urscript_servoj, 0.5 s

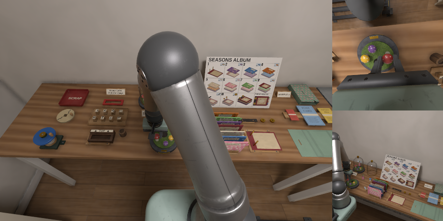R joints -40 33 -14 125 18 24 13, 398 197 74, 0 0 -100, 2 100 0, 30. Torso joints 562. Base. Head 0 52. Camera 8 150 767, 62 0 -78, 0 -100 0
servoj([-0.7060, 0.5746, -0.2361, 2.1802, 0.3228, 0.4211, 0.2350])
rq_move(184)
set_torso([0.562])
set_base([0.000, 0.000, 0.0000])
set_head([-0.0004, 0.9000])

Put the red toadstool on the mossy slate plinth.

servoj([-0.6986, 0.5868, -0.2277, 2.1798, 0.3284, 0.4084, 0.2298])
rq_move(157)
set_base([0.000, 0.000, -0.0001])
set_head([-0.0019, 0.8999])
